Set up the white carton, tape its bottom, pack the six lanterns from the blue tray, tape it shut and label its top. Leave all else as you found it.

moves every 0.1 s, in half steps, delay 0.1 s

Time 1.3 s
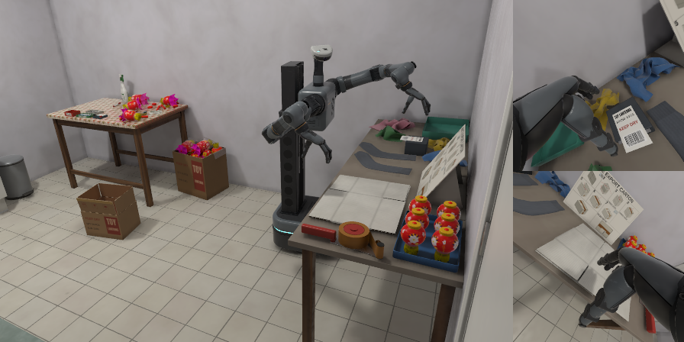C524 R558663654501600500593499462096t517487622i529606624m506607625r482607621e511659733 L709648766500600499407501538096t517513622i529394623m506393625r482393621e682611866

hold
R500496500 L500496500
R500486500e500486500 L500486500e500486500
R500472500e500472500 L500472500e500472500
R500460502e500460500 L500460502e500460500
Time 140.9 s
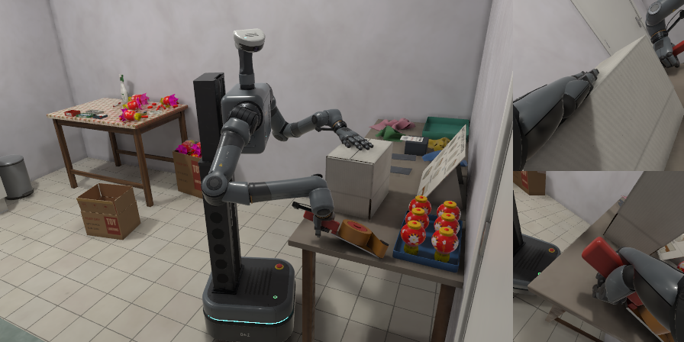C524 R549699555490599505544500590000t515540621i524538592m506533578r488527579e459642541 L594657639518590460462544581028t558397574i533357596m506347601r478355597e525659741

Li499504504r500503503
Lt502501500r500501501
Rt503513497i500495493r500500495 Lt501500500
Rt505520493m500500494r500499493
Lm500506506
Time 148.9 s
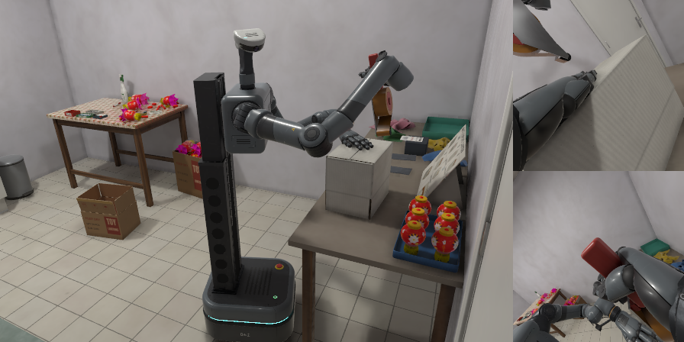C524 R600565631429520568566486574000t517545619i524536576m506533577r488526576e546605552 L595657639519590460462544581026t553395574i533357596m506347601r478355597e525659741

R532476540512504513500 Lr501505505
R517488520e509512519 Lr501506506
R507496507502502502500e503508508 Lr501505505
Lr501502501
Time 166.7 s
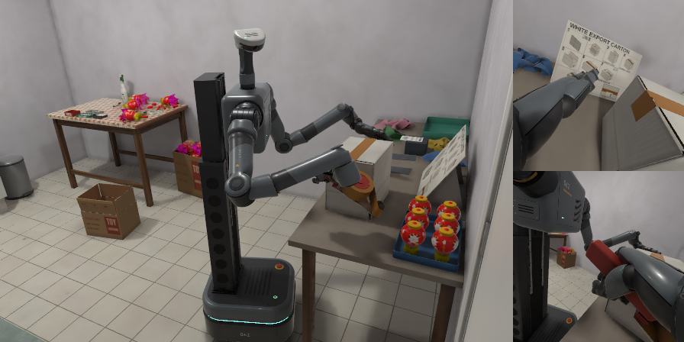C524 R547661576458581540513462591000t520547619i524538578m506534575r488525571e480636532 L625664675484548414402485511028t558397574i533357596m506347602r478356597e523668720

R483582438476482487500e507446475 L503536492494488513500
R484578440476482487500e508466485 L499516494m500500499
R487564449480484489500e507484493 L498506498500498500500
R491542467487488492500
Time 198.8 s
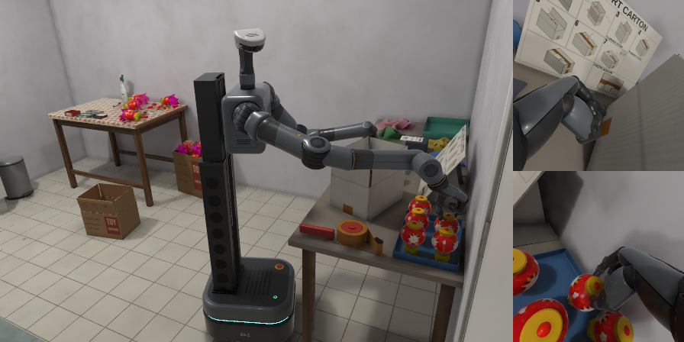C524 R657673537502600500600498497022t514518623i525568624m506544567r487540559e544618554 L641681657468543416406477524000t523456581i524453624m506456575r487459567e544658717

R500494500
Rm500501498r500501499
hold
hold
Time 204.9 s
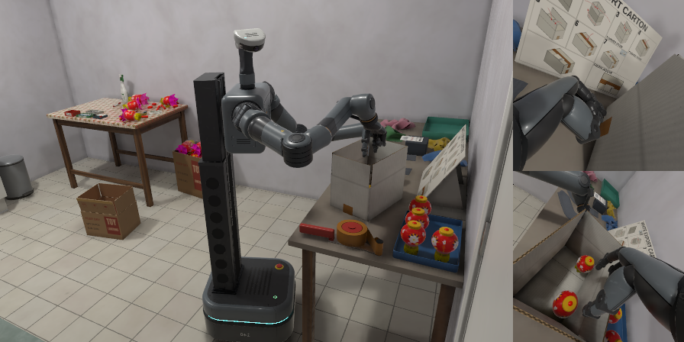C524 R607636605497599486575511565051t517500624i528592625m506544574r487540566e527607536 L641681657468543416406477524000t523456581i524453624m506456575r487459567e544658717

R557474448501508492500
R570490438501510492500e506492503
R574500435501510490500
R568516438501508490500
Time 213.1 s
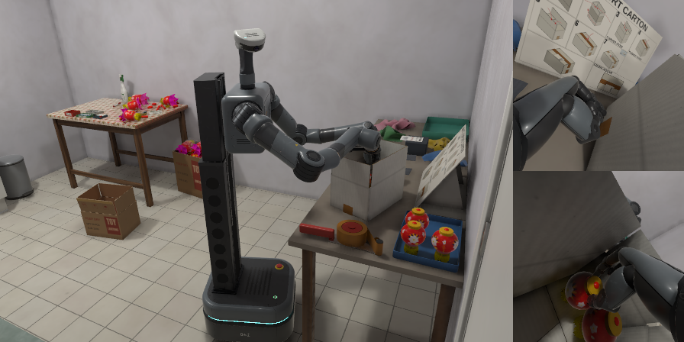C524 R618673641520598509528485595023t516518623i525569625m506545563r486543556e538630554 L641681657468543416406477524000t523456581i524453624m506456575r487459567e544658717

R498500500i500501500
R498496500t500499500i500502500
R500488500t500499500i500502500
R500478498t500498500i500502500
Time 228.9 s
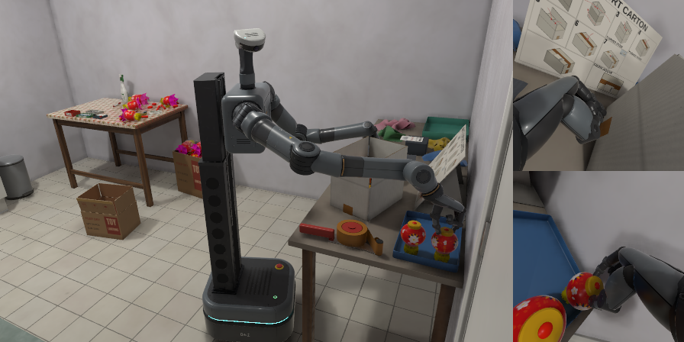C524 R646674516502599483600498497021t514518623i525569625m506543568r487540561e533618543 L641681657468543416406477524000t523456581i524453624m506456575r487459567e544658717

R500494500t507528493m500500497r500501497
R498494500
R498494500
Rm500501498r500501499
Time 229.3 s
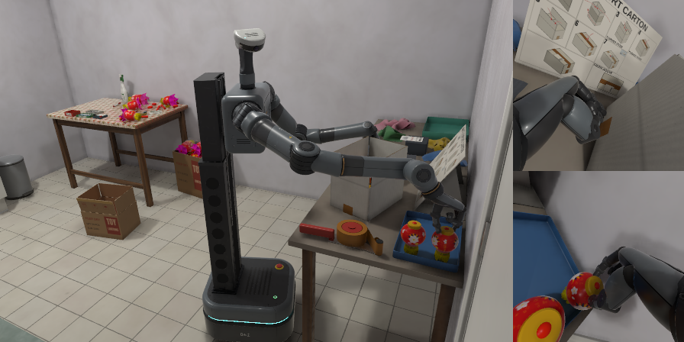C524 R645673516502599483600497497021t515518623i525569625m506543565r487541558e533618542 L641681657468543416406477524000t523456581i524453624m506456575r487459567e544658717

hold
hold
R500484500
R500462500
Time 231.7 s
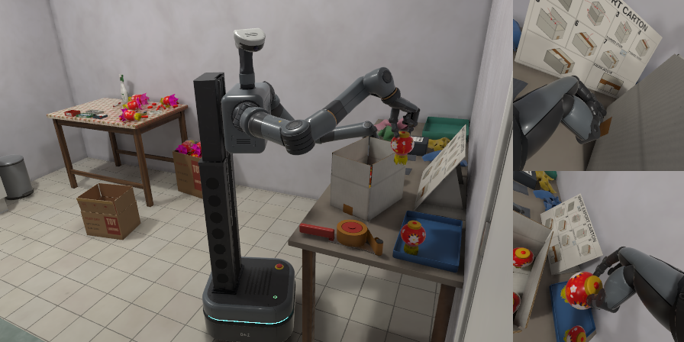C524 R624610583507598484596498528022t518518623i525569625m506544564r486543556e529597536 L641681657468543416406477524000t523456581i524453624m506456575r487459567e544657717

R468492603502476500500
R467500601502476502500
R471510595500474500500
R475524584500476500500e518510516
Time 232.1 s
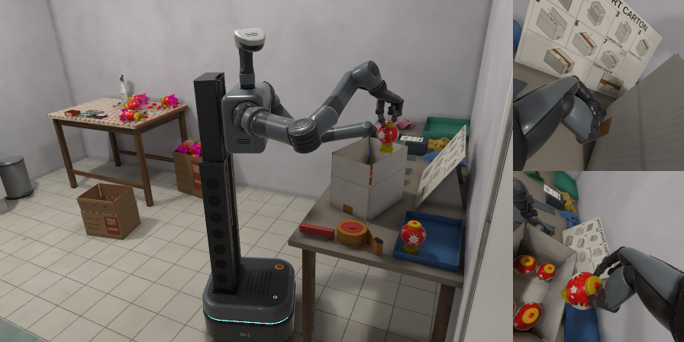C524 R617609605510599486589498545022t516518623i526569625m506544564r486543556e535598541 L641681657468543416406477524000t523456581i524453624m506456575r487459567e544657717

R486552556500478500500e507522507
R496576527502482500500e496534499
R503596506502486502500e482542488
R505606493500486500500
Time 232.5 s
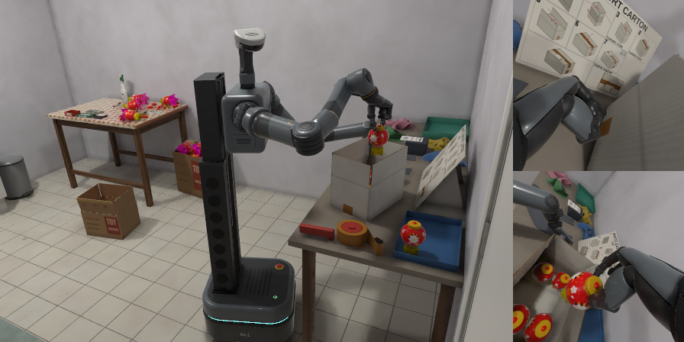C524 R615621616512598487582498558022t516518623i526569625m506544564r486543556e535605541 L641681657468543416406477524000t523456581i524453624m506456575r487459567e544658717

R507610493500486500500
R507610493502486500500
R509610493502488500500
R509610491500490500500
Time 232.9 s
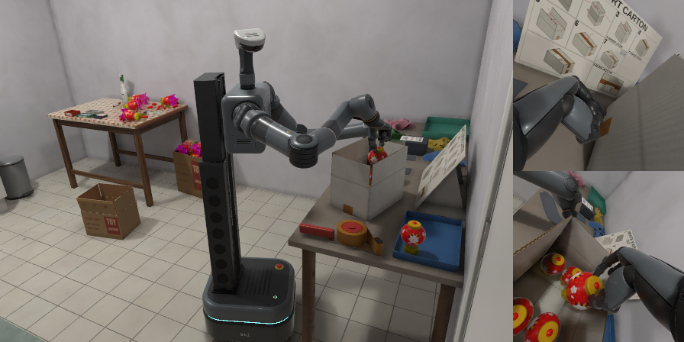C524 R617645614513599489575498566022t516518623i526569625m506544564r486543556e531615539 L641681657468543416406477524000t523456581i524453624m506456575r487459567e544658717

R509606491500494500500
R509598491500496500500
R505580493
R503560495
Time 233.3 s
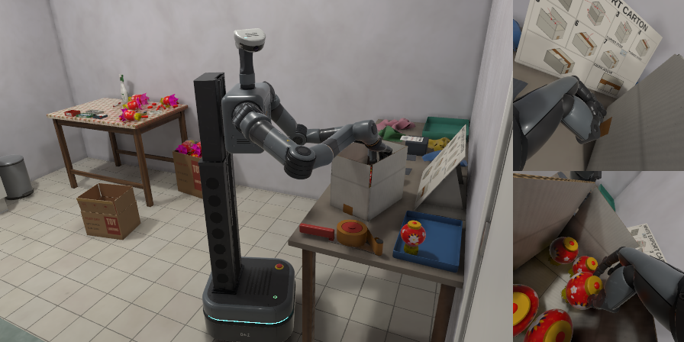C524 R619667612513599489572498569022t516518623i526569625m506544564r486543556e528624541 L641681657468543416406477524000t523456581i524453624m506456575r487459567e544658717

R502536498
R500518498
hold
R500500500500500498500
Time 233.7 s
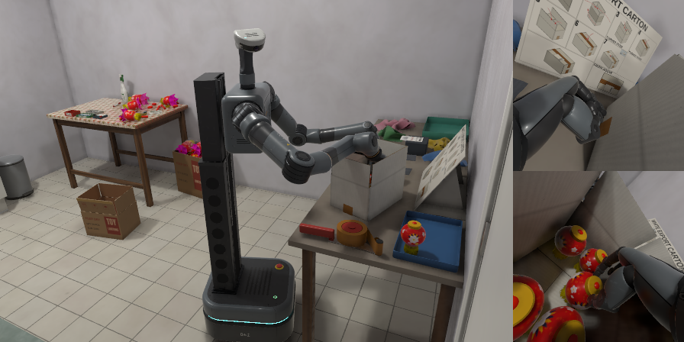C524 R619674612513599489572498569022t516518623i526569625m506544564r486543556e528626541 L641681657468543416406477524000t523456581i524453624m506456575r487459567e544658717

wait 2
R500502500t504521496i498480494
Rt501507499i499493498
Rt500499500i500501500
R500498500t500499500i500501500
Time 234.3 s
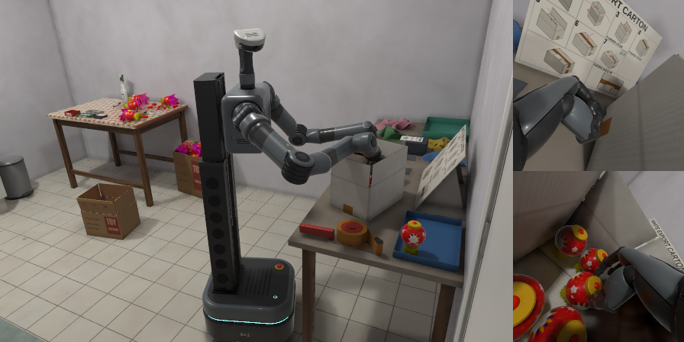C524 R619674612514598489572498569024t516517623i526570625m506544564r486543556e528626541 L641681657468543416406477524000t523456581i524453624m506456575r487459567e544658717

R500490500t500498500i500501500
R500476500t500498500i500502500
R496452503t501495500i501506500m500500502r500499502e505476493
R493432507t501492500i501512500m500500506r500499505e507468491
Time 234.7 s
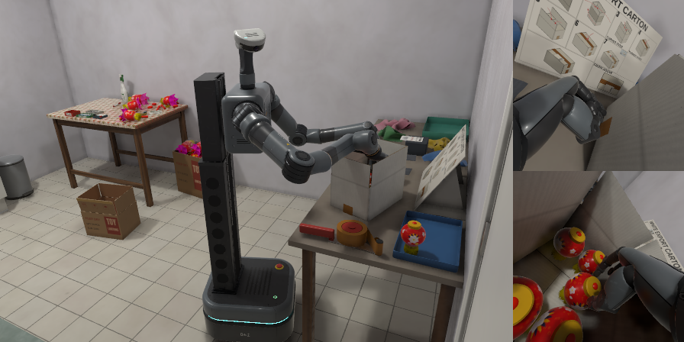C524 R619669612514598489572497569029t516514623i526573625m506544564r486543556e528624541 L641681657468543416406477524000t523456581i524453624m506456575r487459567e544658717

R489414512t501488500i502516500m500499507r500499506e511460492
R486402514500502502500t500489500i501515500m500499507r500499505
R486396512502502502500i501509500m500500505r500499505
R487398508503502504500m500500504r500499504
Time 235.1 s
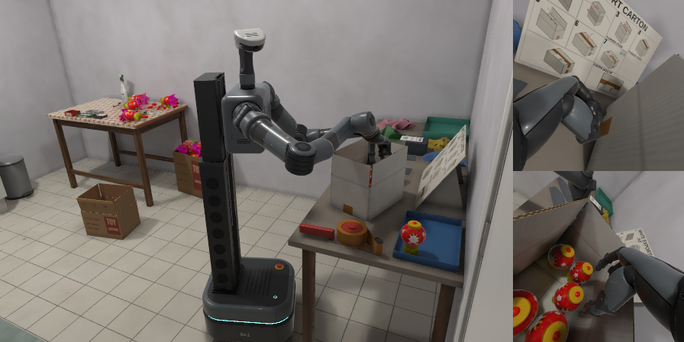C524 R616649615513599490573497568050t517501624i528591625m506543573r487541563e530615539 L641681657468543416406477524000t523456581i524453624m506456575r487459567e544658717

R491412491505504503500r500499503
R496430470507506505500m500500501
R502456439507508507500r500500501
R509478416507508507500
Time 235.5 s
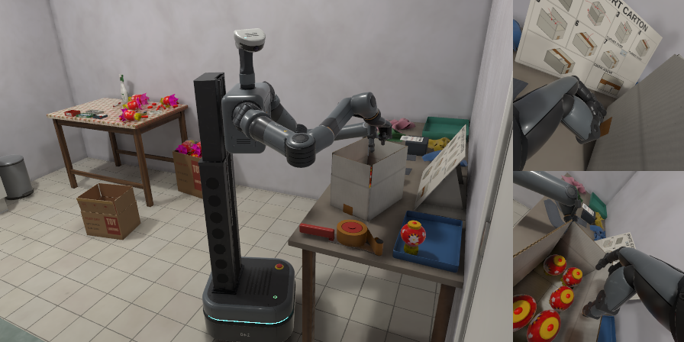C524 R615634609510599493576497565051t516500624i528592625m506543575r487540566e528608536 L641681657468543416406477524000t523456581i524453624m506456575r487459567e544658717

R512492399509510507500
R514498393511510509500
R514506393509508507500
R514516395507508507500e470490484
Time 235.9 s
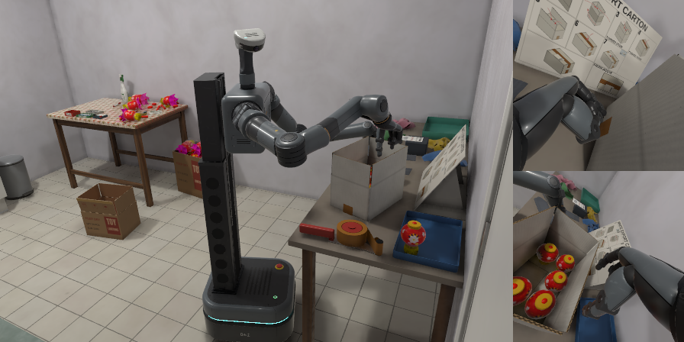C524 R618633587504600500580496560051t516500624i528592625m506543575r487540567e520606531 L641681657468543416406477524000t523456581i524453624m506456575r487459567e544658717

R513530401507506505500e474494487
R511540406505506503500
R511550406503504504500
R512554408503504504500
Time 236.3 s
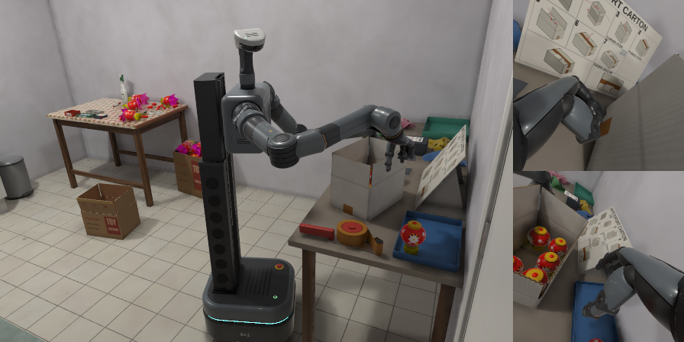C524 R620641566501600504583497556051t516500624i528592625m506543575r487540567e515607529 L641681657468543416406477524000t523456581i524453624m506456575r487459567e544658717

R512554410505504503500
R510552410504504501500
R510552408502504502500
R510556408503504504500
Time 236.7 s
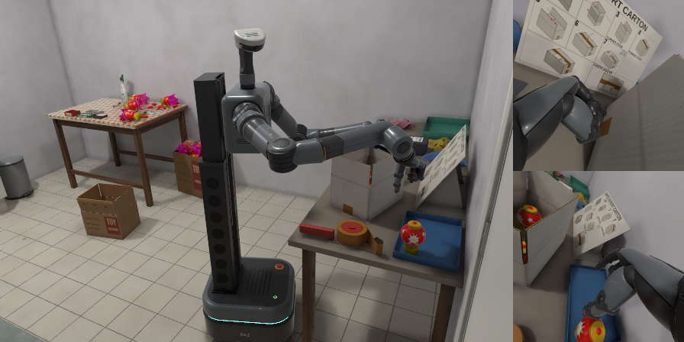C524 R623653546499600507584497554051t516500624i528592625m506543575r487540567e515611530 L641681657468543416406477524000t523456581i524453624m506456575r487459567e544658717

R512550414
R512546422502504502500
R508534440
R503522461
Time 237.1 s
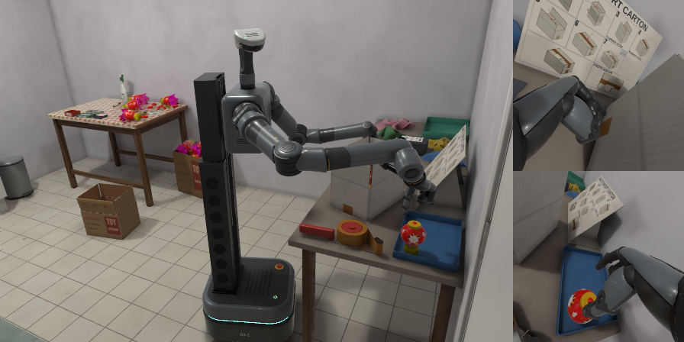C524 R625663529497600510585497552051t516500624i528592625m506543575r487540567e521615533 L641681657468543416406477524000t523456581i524453624m506456575r487459567e544658717

R502508484
R499502494
hold
hold
R500528498t501503500i500497500
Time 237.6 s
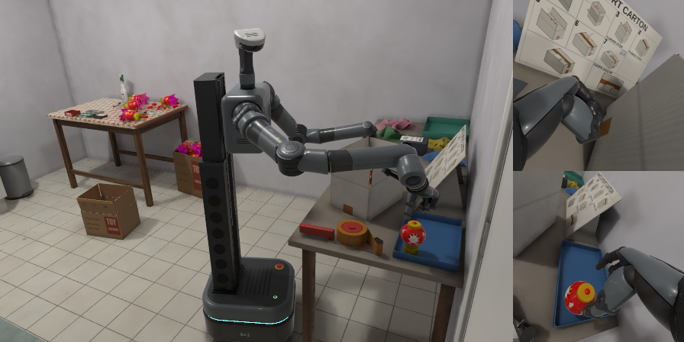C524 R625664527498600509586497552051t516500624i528592625m506543575r487540567e522615534 L641681657468543416406477524000t523456581i524453624m506456575r487459567e544658717

R497554496t500509500i499492500
R498552498t500512500i499488500
R498532500t500512500i499488500e502506502
R498516500t500511500i499488500
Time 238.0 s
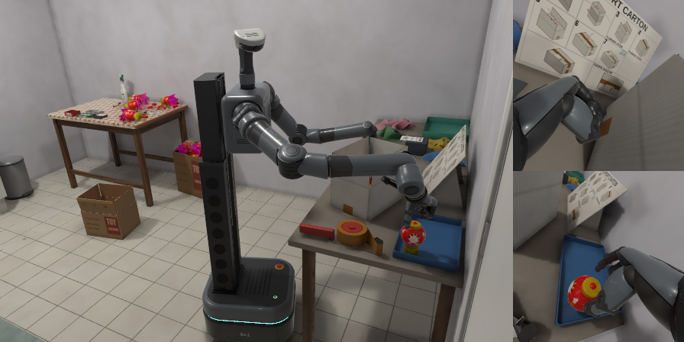C524 R625673527498600509586497552037t517510624i527582625m506543575r487540567e523618535 L641681657468543416406477524000t523456581i524453624m506456575r487459567e544657717

R500504500t500509500i499488500
R500500502t500508500i499489500
Rt500503500i500499500
Rt501506499i499491498m500500499r500500499
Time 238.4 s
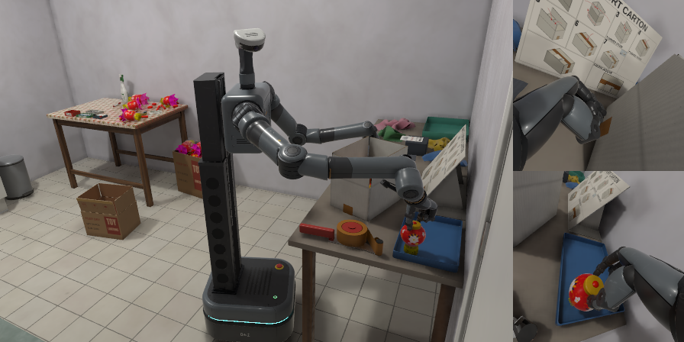C524 R625674527498600509586497552023t516518624i526571626m506543575r487540567e523618535 L641681657468543416406477524000t523456581i524453624m506456575r487459567e544657717

Rt502516497i499481494m500500497r500500497
Rt503524494i498473490
Rt503525494i498475491m500500497r500500497
R500500500t504528492i498473490m500500497r500500497
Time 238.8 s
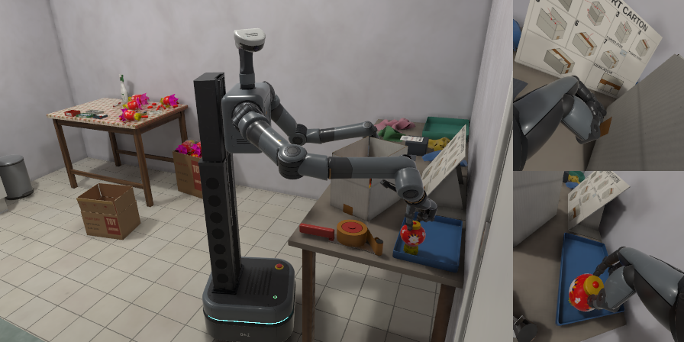C524 R625674527498600509586497552021t515518623i526569625m506544572r487540564e523618535 L641681657468543416406477524000t523456581i524453624m506456575r487459567e544657717

Rt505528493m500500497r500500497
R500498500m500500497r500500497
R500496500
R500494500m500500497r500501497
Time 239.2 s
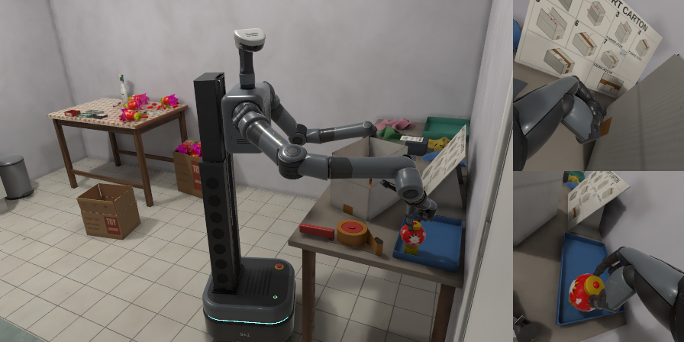C524 R625674527498600509586497552021t514519623i526569625m506544568r487540560e523618535 L641681657468543416406477524000t523456581i524453624m506456575r487459567e544657717

R500494500
R500494500t507528493m500500497r500501498
R500494500
Rm500501498r500501499
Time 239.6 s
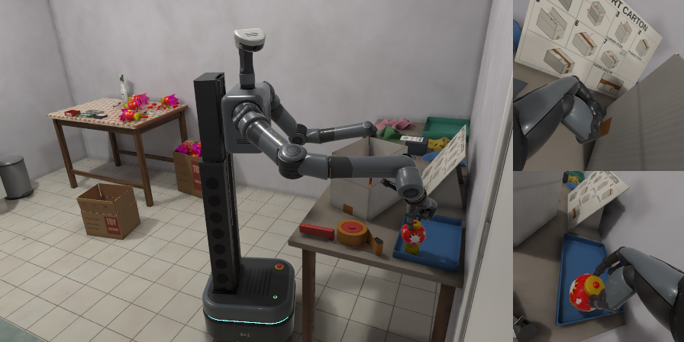C524 R625673527498600509586497552021t514519623i526569625m506544565r487542558e523618535 L641681657468543416406477524000t523456581i524453624m506456575r487459567e544657717

hold
hold
R500484500
R500464500
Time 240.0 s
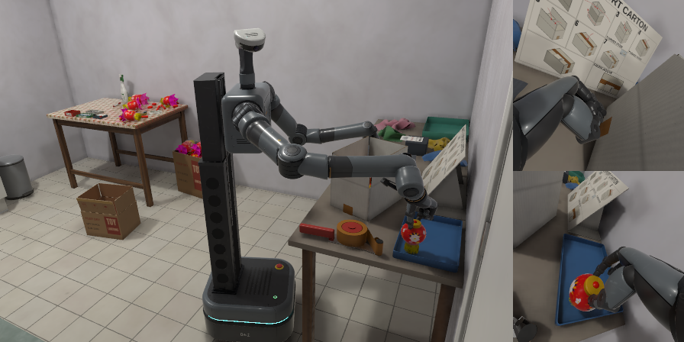C524 R625672527498600509586497552022t515519623i526569625m506545564r486542557e523617535 L641681657468543416406477524000t523456581i524453624m506456575r487459567e544657717

R500436500
R498414500500498500500
R498400500
R501394504500498502500
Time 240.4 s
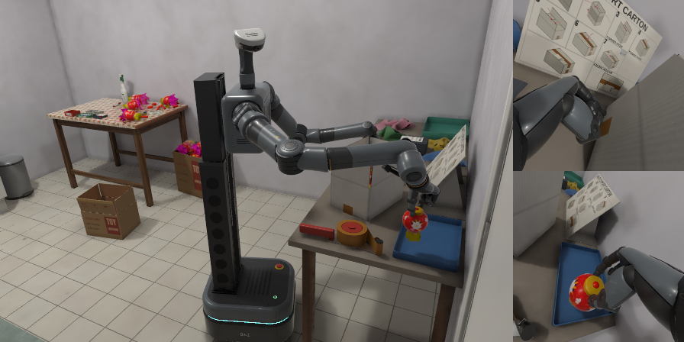C524 R625655527498600509585497552022t515519623i526569625m506545564r486542557e522611533 L641681657468543416406477524000t523456581i524453624m506456575r487459567e544657717

R498402516500496502500e501460496
R495412535500494500500e497466492
R489422556500492500500e485470490
R486434575502490500500
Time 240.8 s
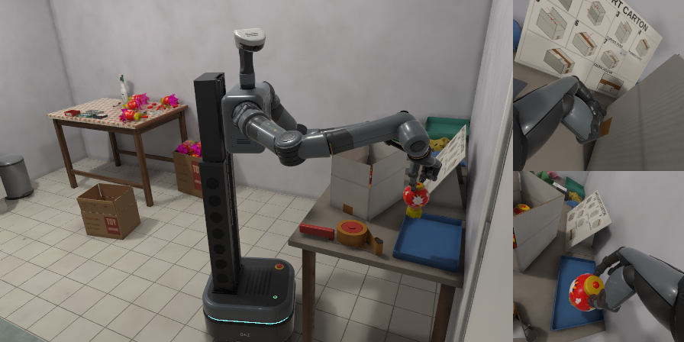C524 R624635534497600508583498556022t515519623i526569625m506545564r486542557e521604531 L641681657468543416406477524000t523456581i524453624m506456575r487459567e544658717

R484442587502490502500t507528492
R484444591500490502500
R484444591500488500500
R484444591502488500500
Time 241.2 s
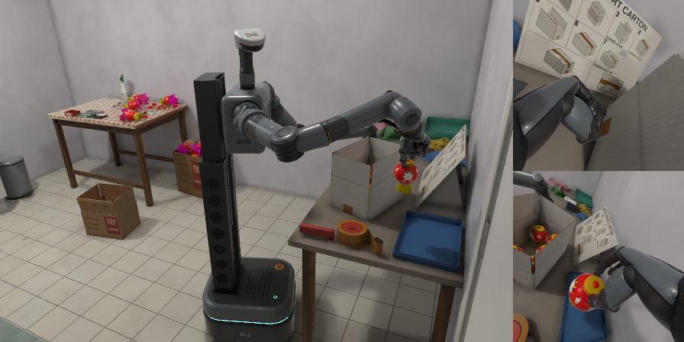C524 R620623553496600508578498562022t516519623i526569625m506545564r486542557e519601530 L641681657468543416406477524000t523456581i524453624m506456575r487459567e544658717

R482444591502488500500
R482446591500488500500
R482450593500488500500
R483460597500488502500e524486513
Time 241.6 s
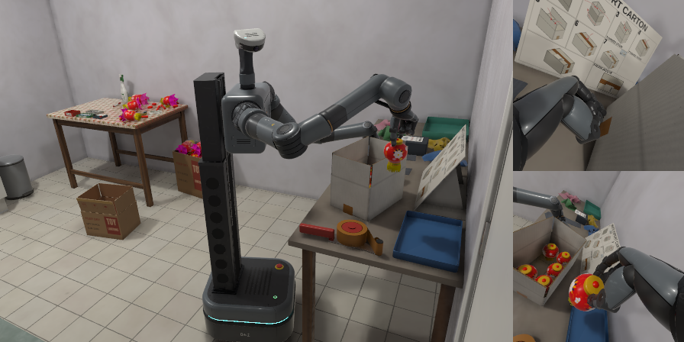C524 R616612572496600508573498569022t516519623i526569625m506545564r486542557e522598532 L641681657468543416406477524000t523456581i524453624m506456575r487459567e544658717

R484476601502488502500e522490513
R482488603502486500500
R482496605502486500500
R482500605500486500500
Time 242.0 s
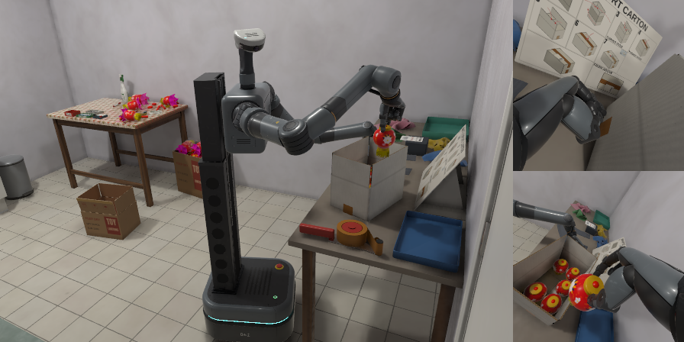C524 R612608594495600508566498575022t516519623i526569625m506545564r486542557e528597535 L641681657468543416406477524000t523456581i524453624m506456575r487459567e544658717

R480502608500486500500
R480504606500486500500
R483514595502486500500
R485530579502488500500
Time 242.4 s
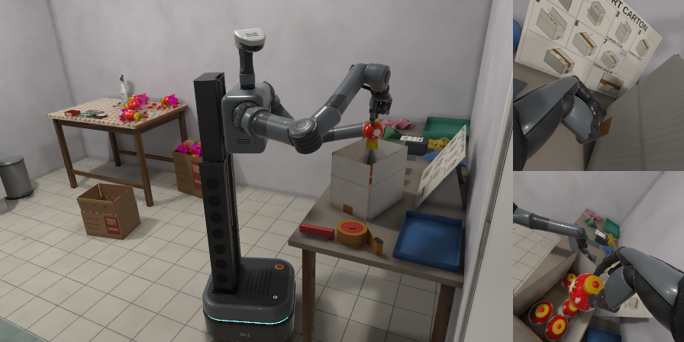C524 R608610617494600507557498582022t516519623i526569625m506545564r486542557e536599541 L641681657468543416406477524000t523456581i524453624m506456575r487459567e544658717

R489556552502490500500e509520509
R490580532500490500500
R494598517500490500500
R495606511502488500500
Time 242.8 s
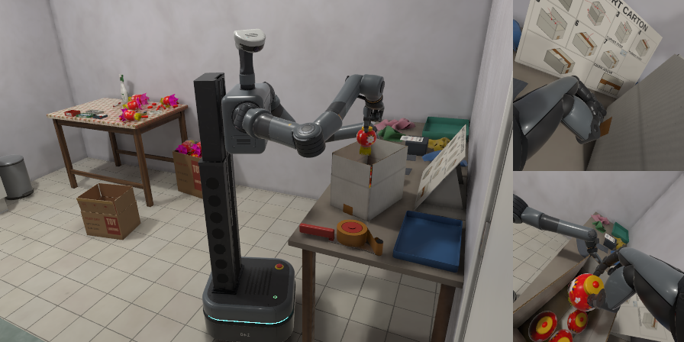C524 R606625625493600506551498586022t516519623i526569625m506545564r486542557e537605542 L641681657468543416406477524000t523456581i524453624m506456575r487459567e544658717

R495610507502490500500
R495606507500490498500
R495606509500492498500
R493606509500492500500
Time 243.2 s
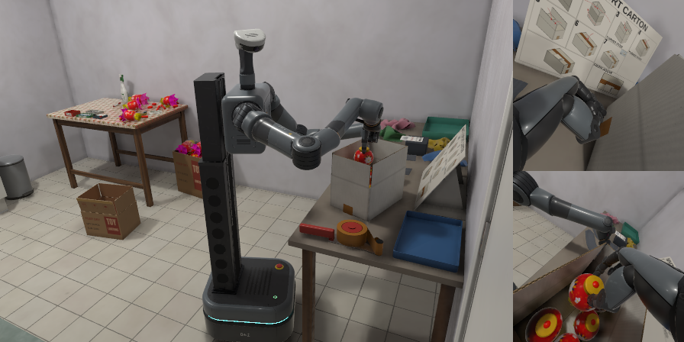C524 R606649627493600506544498590022t516519623i526569625m506545564r486542557e534616543 L641681657468543416406477524000t523456581i524453624m506456575r487459567e544658717

R491602509e491534505
R491596509
R493580507
R495558505
